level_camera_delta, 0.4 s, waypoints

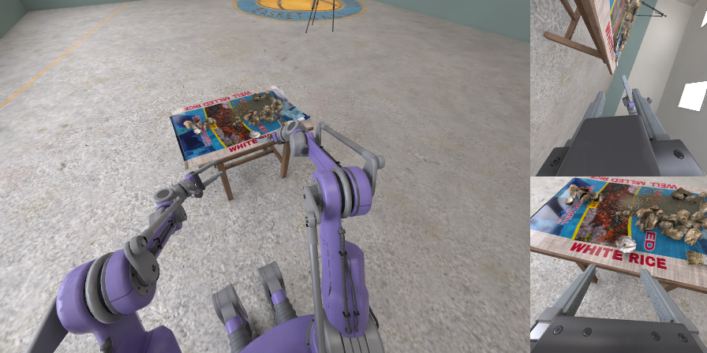R 8 626 701, -50 65 58, 79 7 61, 80. L -208 620 498, 63 14 76, -23 -90 36, 48. Camera 722, 0 81 59, 100 0 0

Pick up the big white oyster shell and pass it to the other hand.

R459526566496510487500 L535494552514523539493
